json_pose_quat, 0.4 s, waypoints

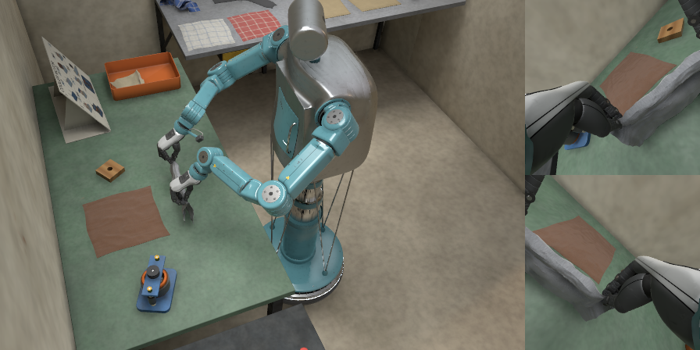R 538 -108 126, 0 -1 -100, 100 0 0, 0, tips 13 37 124, 22 47 125, 4 49 125. L 535 97 125, 0 1 -100, -100 -1 0, 0, tips 14 -39 124, 22 -50 125, 4 -49 125. Base. Camera 679 1272 1512, -24 -64 -73, -95 32 3
{"right": {"position": [0.538, -0.108, 0.126], "rotation": [0.003, 0.707, 0.708, -0.002], "gripper": 0.000, "thumb": [0.013, 0.037, 0.124], "index": [0.022, 0.047, 0.125], "middle": [0.004, 0.049, 0.125]}, "left": {"position": [0.535, 0.097, 0.125], "rotation": [0.003, -0.710, 0.704, 0.003], "gripper": 0.000, "thumb": [0.014, -0.039, 0.124], "index": [0.022, -0.050, 0.125], "middle": [0.004, -0.049, 0.125]}, "base": [0.000, 0.000, 0.000]}

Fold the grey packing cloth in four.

{"right": {"position": [0.508, -0.108, 0.096], "rotation": [0.002, 0.706, 0.708, -0.003], "thumb": [0.022, 0.085, 0.093], "index": [0.017, 0.016, 0.104], "middle": [0.005, 0.032, 0.114]}, "left": {"position": [0.506, 0.097, 0.096], "thumb": [0.023, -0.086, 0.092], "index": [0.016, -0.015, 0.103], "middle": [0.006, -0.032, 0.114]}}
